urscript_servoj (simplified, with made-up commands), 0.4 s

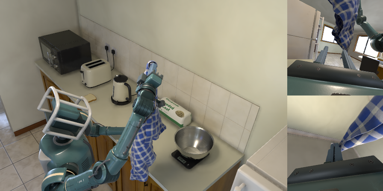R joints 132 18 -58 40 140 -54 101, 458 -44 825, 25 94 24, -52 34 -79, 2. L joints 10 38 -11 103 143 -59 -84, 436 147 190, 18 -93 31, -98 -18 1, 45. Torso joints 433. Camera 351 -957 1321, 6 82 -57, 100 -6 2
right: servoj([2.3097, 0.3136, -1.0124, 0.7021, 2.4435, -0.9505, 1.7637])
right: rq_move(251)
left: servoj([0.1823, 0.6656, -0.1952, 1.8026, 2.5042, -1.0380, -1.4644])
left: rq_move(151)
set_torso([0.433])

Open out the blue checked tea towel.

right: servoj([2.2649, 0.1501, -0.7018, 0.4031, 2.4433, -1.2294, 1.3775])
right: rq_move(254)
left: servoj([0.1978, 0.6668, -0.1984, 1.7874, 2.5097, -1.0560, -1.4591])
set_torso([0.432])
